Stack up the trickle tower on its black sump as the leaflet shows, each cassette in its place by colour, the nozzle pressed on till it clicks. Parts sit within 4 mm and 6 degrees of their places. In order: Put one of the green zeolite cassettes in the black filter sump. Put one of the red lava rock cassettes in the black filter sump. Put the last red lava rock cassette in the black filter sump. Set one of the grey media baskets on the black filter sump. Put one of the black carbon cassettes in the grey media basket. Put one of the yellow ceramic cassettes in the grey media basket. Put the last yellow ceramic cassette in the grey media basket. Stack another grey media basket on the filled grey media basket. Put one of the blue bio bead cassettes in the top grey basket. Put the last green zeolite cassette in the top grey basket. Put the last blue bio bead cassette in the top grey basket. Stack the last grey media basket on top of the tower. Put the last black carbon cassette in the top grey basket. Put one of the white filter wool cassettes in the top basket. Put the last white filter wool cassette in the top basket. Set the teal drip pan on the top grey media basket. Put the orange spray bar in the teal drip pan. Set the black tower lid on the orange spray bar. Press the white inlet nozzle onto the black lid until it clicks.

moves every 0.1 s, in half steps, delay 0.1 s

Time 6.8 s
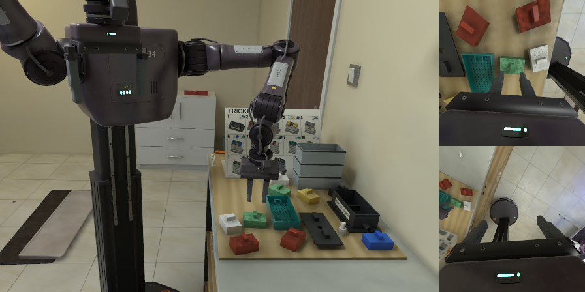C520 R451533401500600500420500440110e376464416 L535624471500600500400500504034e555518532

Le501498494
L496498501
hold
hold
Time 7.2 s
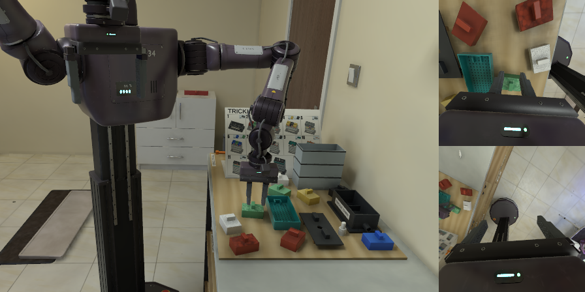C520 R451533401500600500420500440110e376464416 L535625472500600500400500503034e555519532

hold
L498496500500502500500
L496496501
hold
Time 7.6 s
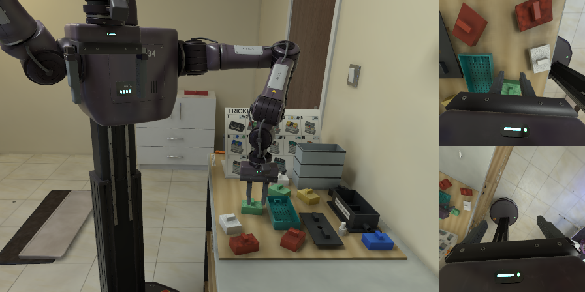C520 R451533401500600500420500440110e376464416 L535625471500600500400500504034e555519532

hold
hold
L497494521e499512529
Re506500499 L497490543500504500500e495518556
L498488561498506500500e491510568
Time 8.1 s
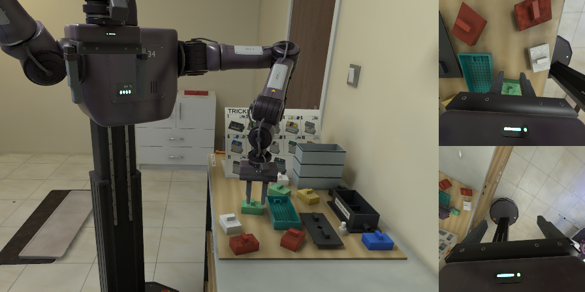C520 R451533400500600500420500440110e376465416 L534624473500600500400500504034e555520534

L499490567500506500500e486504571
L498496561500504500500e486508561
L498502547500504500500
L499508529
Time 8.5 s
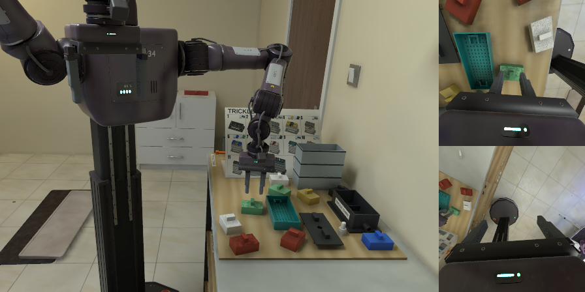C520 R451533401500600500420500440110e376464416 L534623487500600500400500509034e552522551

L499514516
hold
L496502503
hold
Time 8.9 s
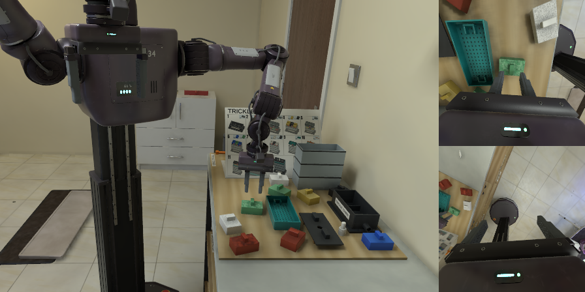C520 R451533401500600500420500440110e376464416 L535625491500600500400500510034e551523555

hold
hold
hold
L498516500
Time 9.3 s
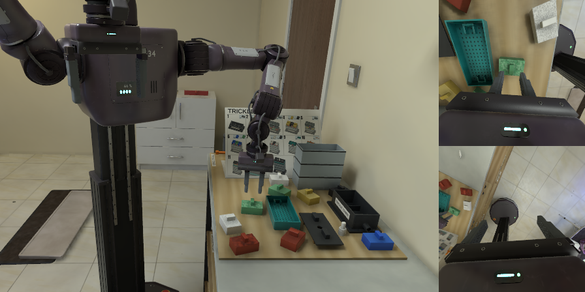C520 R451533401500600500420500440110e376464416 L534625491500600500400500510034e550523555

L498536500e505512483
L500540500502498498500e509516482
L500534500e507514483
L498524500500500500500e506506487
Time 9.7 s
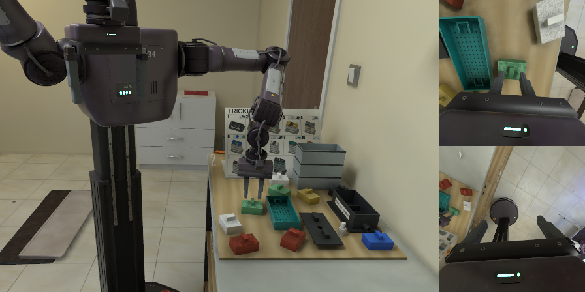C520 R451533401500600500420500440110e376464416 L535631491500600500400500509034e551525553

L496516503e503504491
L496508503e501504494
Le501502496
L498498500
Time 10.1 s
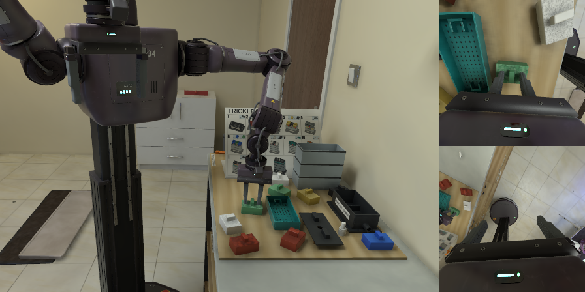C520 R451533401500600500420500440110e376464416 L534636491500600501400500509034e552526551

hold
L498498500500500500466
hold
hold
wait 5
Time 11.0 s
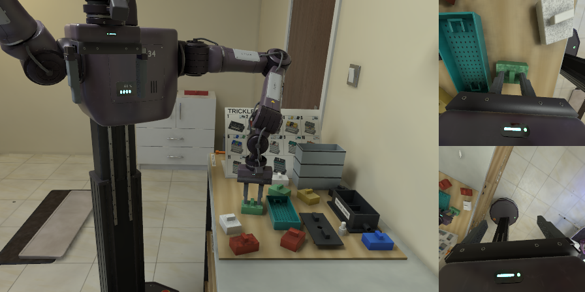C520 R451533401500600500420500440110e376464416 L535636491500600500400500509034e552526551

hold
hold
L498494500
L498474500
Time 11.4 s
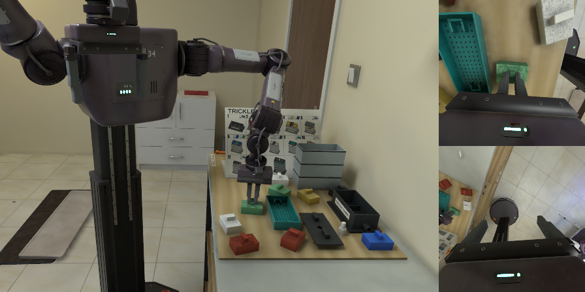C520 R451533401500600500420500440110e376464416 L535636491500600500400500509011e552526551

L498450500
L502426502
L510412500
L528416499500498500500
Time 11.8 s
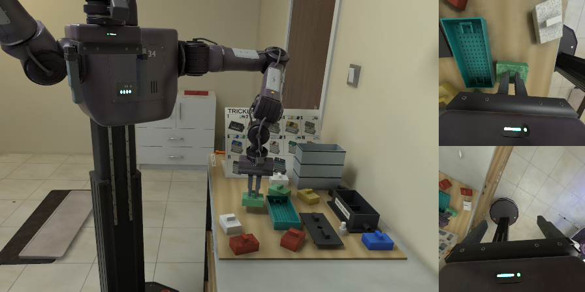C520 R451533401500600500420500440110e376464416 L535626491500600500400500509011e550524556

L550430497
L577446497500496500500
L597462498500494500500
L611478497500494500500
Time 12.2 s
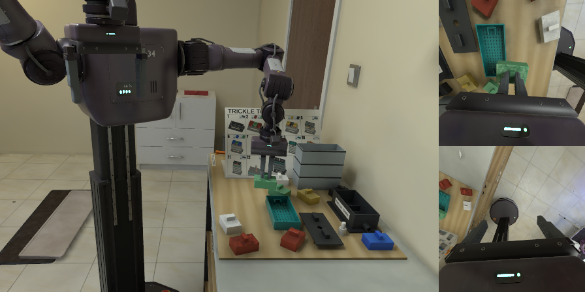C520 R451533401500600500420500440110e376464416 L546610491500600500400500507011e548522561

L617492496502494498500e511490472
L621502496502494498500e517488458
L621506494500492498500e519488454
L619508496500492498500e519488446
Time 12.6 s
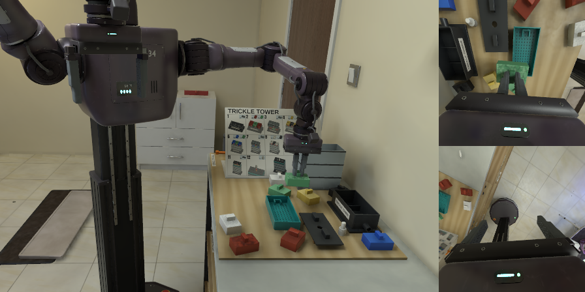C520 R451533401500600500420500440110e376464416 L573608490499600500400499502011e550520557

L619508496500494498500
L621508496500494498500
L617510496499494496500
L599514495499494496500e509508399
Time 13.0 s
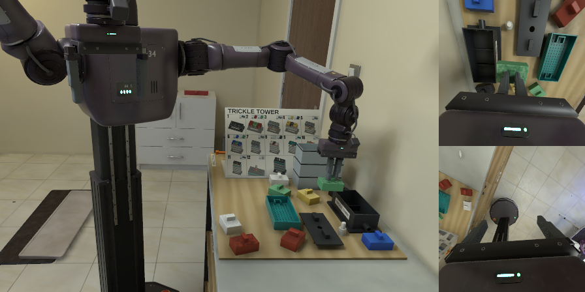C520 R451533401500600500420500440110e376464416 L600610489499600500400499497011e554519542

L579520497502496498500e505518390
L550522497
L520524499
L502518502500500498500
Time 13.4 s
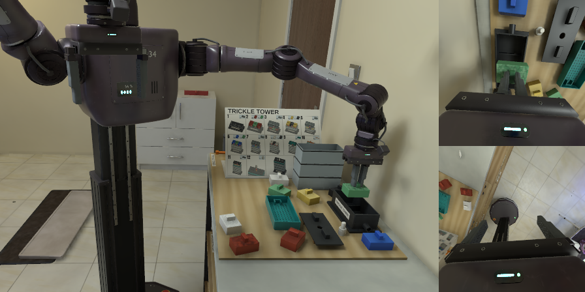C520 R451533401500600500420500440110e376465416 L619615488499600500400499494011e555522522

hold
L496500503
L496498501
hold
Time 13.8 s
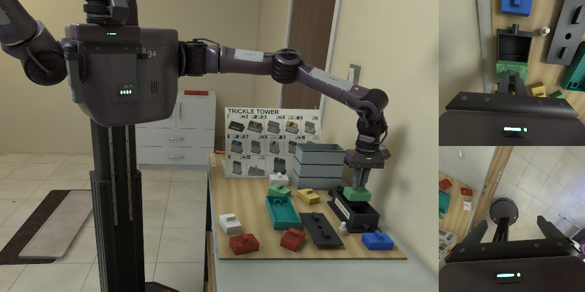C520 R451533401500600500420500440110e376464416 L620618488500600500400500494011e555524520

hold
hold
hold
L492496503
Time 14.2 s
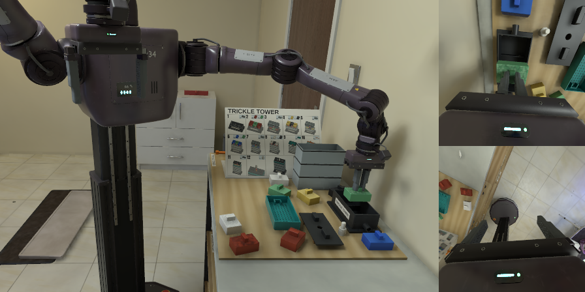C520 R451533401500600500420500440110e376464416 L620618488500600500400500494011e555524520

L490496504
hold
hold
L494512501
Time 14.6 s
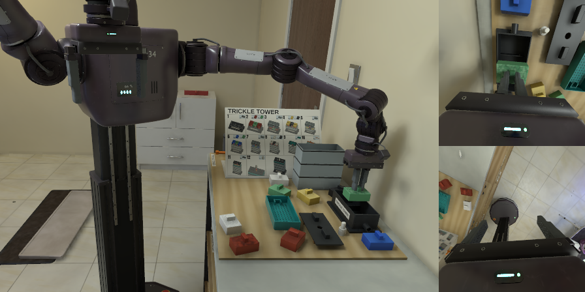C520 R451533401500600500420500440110e376464416 L619618488500600500400500494011e555524521

L494530501
L496538501
L496538501
L494536501
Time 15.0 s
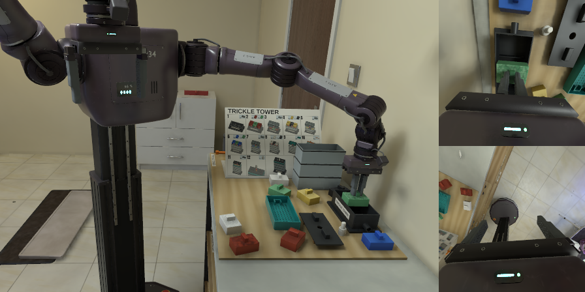C520 R451533401500600500420500440110e376464416 L619624488500600500400500494011e555528519

L494534501
L496528503
L494522501
L494512501
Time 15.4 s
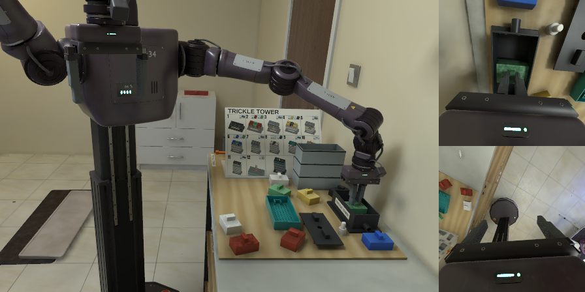C520 R451533401500600500420500440110e376464416 L619632488500600500400500494011e554534515

hold
hold
hold
hold
hold
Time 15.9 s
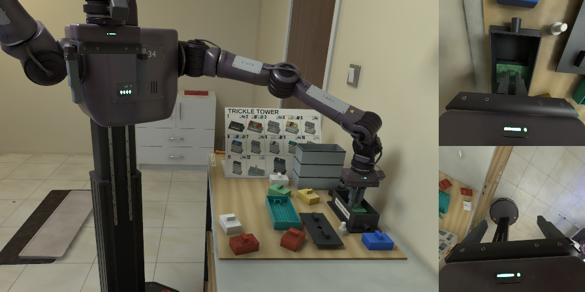C520 R451533401500600500420500440110e376464416 L619634488500600500400500494011e553535514

L494498501500500500523
hold
hold
hold
L494498503
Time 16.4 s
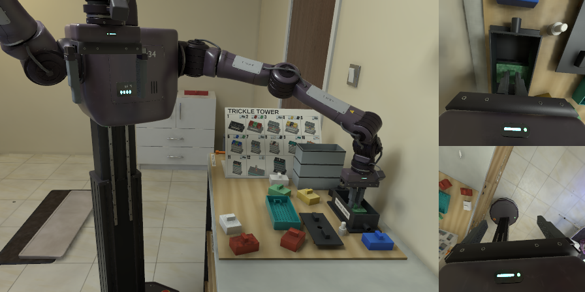C520 R451533401500600500420500440110e376464416 L619634488500600500400500494015e553535513

hold
L494484503
L494460501
L485448496500496498500
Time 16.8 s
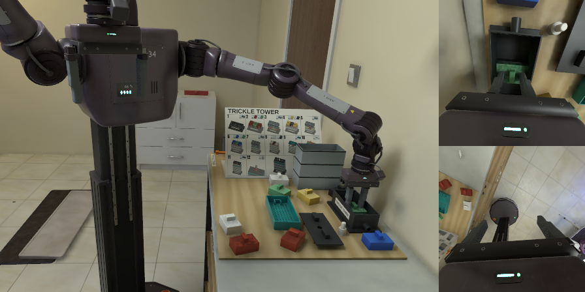C520 R451533401500600500420500440110e376464416 L619633488500600500400500494034e553534514

L469452487498490498500
L446464469496480501500
L421476451494468499500e501478555
L404484437491460497500e499488553
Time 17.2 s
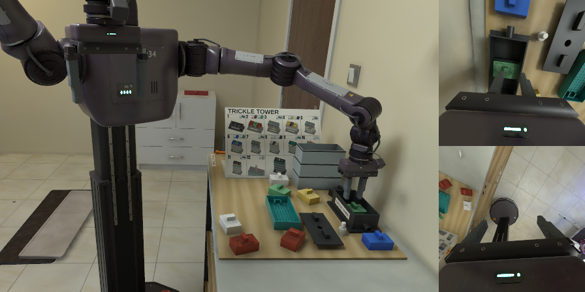C520 R451533401500600500420500440110e376464416 L613624484501600498401500485034e555527525

L395490433489456498500e499498539
L393496431489454496500
L395496431489454494500
L395496433489454496500
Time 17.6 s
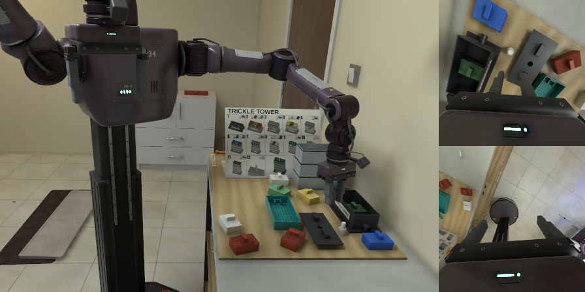C520 R451533401500600500420500440110e376464416 L592622469506600492411501454034e555525536

L397498432489454496500
L402500436491458493500e503506457
L414504446493462493500
L436510460495472495500
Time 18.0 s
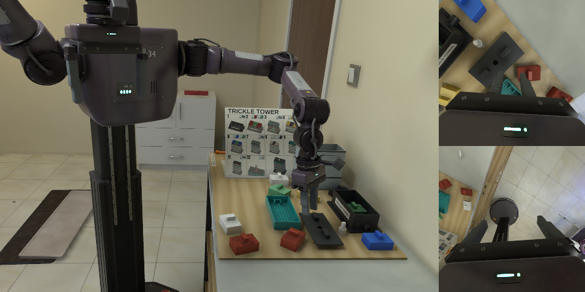C520 R451533401500600500420500440110e376464416 L570621454514598488432501427034e555527532

L459516476498486498500
L480514489500494500500
L491506497
hold
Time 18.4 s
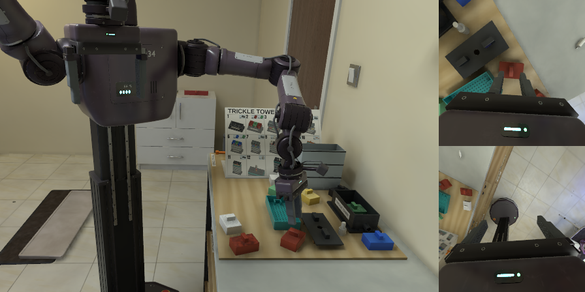C520 R451533401500600500420500440110e376464416 L560624448519598488443501418034e555530525

hold
hold
hold
hold
L502500500
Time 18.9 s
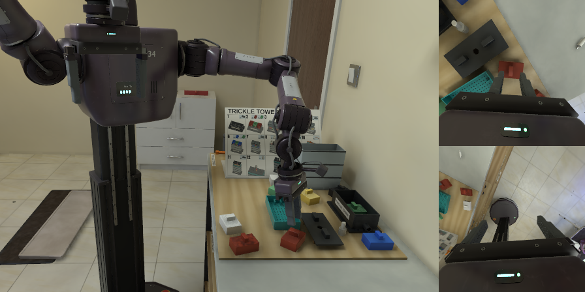C520 R451533401500600500420500440110e376464416 L560625448518598488443501418034e555530525

hold
hold
hold
L500514502498502500500
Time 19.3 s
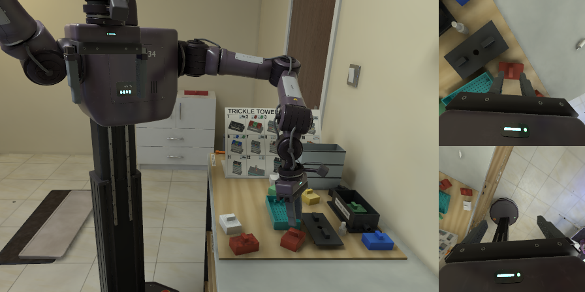C520 R451533401500600500420500440110e376464416 L560625448518598488443501418034e555530524

L503532504
L503538504
L498534502
L498526502
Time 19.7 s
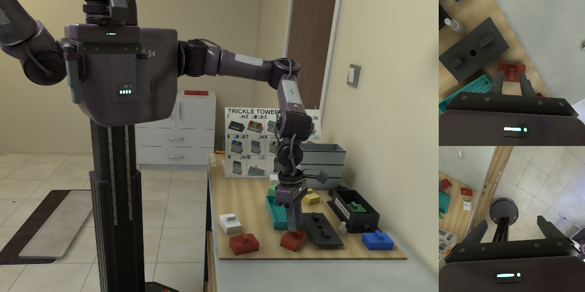C520 R451533401500600500420500440110e376464416 L561631448518598488442500418034e555532524

L498516500
L498506500
hold
hold
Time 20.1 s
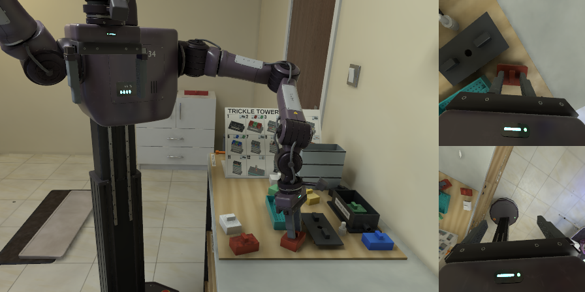C520 R451533401500600500420500440110e376464416 L561635448518598487442500418034e555534523

L496498501500500500466
hold
hold
L498498502
hold
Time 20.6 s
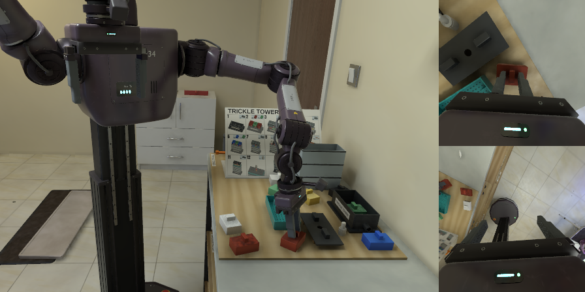C520 R451533401500600500420500440110e376464416 L561635448518598488442500418019e555534523

hold
L498494500
L498474500
L498448500e503478504
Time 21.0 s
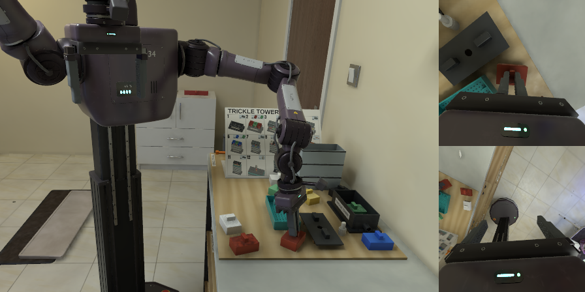C520 R451533401500600500420500440110e376464416 L561634448518598488442500418011e555534523

L503426504e504470510
L509414507500502500500e505464519
L522420512500510500500
L538430520500518500500
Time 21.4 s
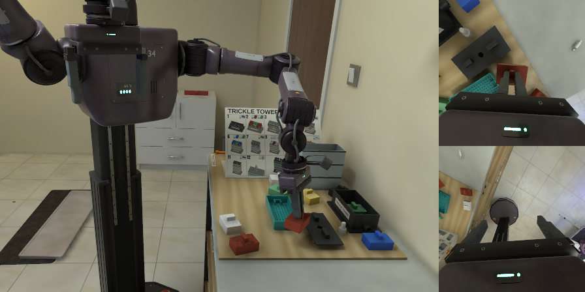C520 R451533401500600500420500440110e376464416 L563618449518597486441500419011e555528527

L559446526500526500500
L575464534500534500500
L590480539500542500500
L601490544500546498500
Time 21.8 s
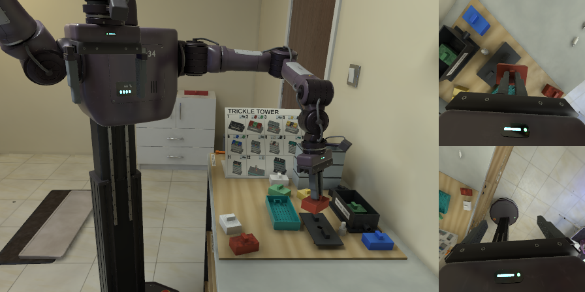C520 R451533401500600500420500440110e376464416 L577608455514598483424499435011e555523537

L603502547500546498500e501494508
L603508547500548498500e500494490
L603510545500548498500e505498469
L599514546502546498500
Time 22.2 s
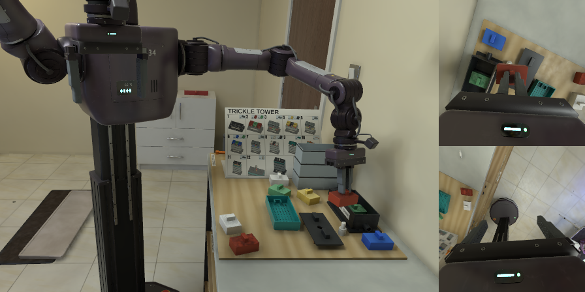C520 R451533401500600500420500440110e376464415 L601609466507598479406499467011e555522540

L586516538500540498500
L566522531500530498500
L538524520502516498500
L512522510502506498500
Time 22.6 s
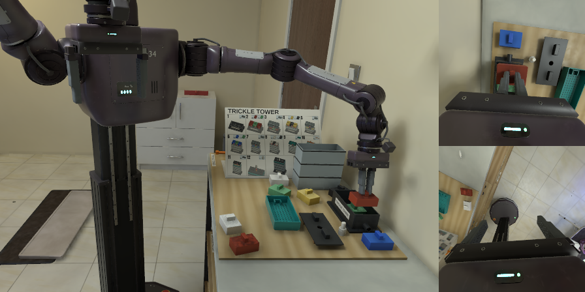C520 R451533401500600500420500440110e376464416 L619614473501597478400499493011e556524527

L499514504
hold
hold
hold
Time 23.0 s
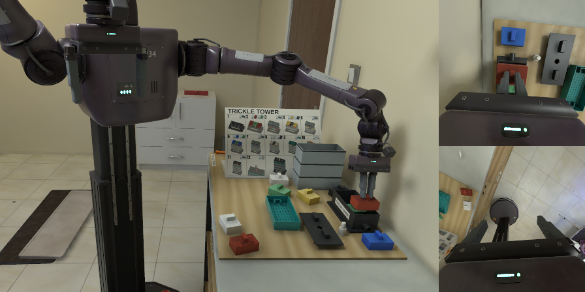C520 R451533401500600500420500440110e376464416 L620617474501598478400500494011e555526524

L496498501
hold
L494500501
L494512503
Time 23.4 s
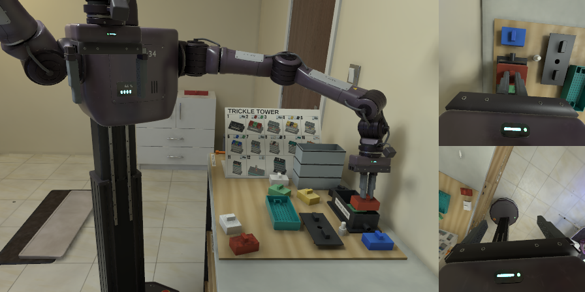C520 R451533401500600500420500440110e376464416 L620617474501598478400500494011e555527524

L494528503
L494536503
L496536501
L496536499
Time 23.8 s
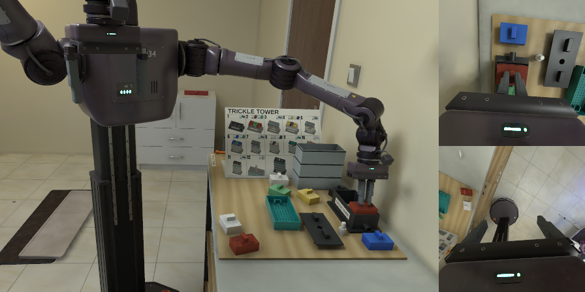C520 R451533401500600500420500440110e376464416 L620624474501598478400500494011e555530522

L494534501
L494528503
L494520503
L494510501
